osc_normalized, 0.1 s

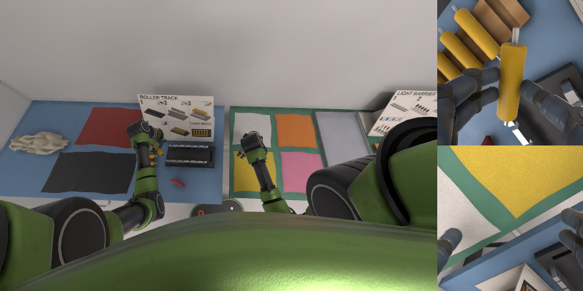R 427 -212 927, 10 10 -99, -75 67 -1, 99, tips 0 -59 145, 12 58 147, -12 57 146. L 512 288 895, -13 24 -96, 58 -77 -27, 18, tips 0 17 144, 12 -17 146, -12 -17 147. Base. Head -9 66. Camera 92 -9 1764, 40 -6 -91, -15 -99 0

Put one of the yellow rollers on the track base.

[0.000, 0.000, 0.000, 0.000, 0.000, 0.000, -0.58, 0.000, 0.000, 0.000, 0.000, 0.000, 0.000, 0.000, 0.000, 0.000, -0.014, -0.033, -0.001, 0.012, 0.007, -0.100, 0.96, 0.000, 0.000, 0.000, 0.000, 0.000, 0.000, 0.000, 0.000, 0.000, 0.000, 0.000, 0.000, 0.000, 0.000]
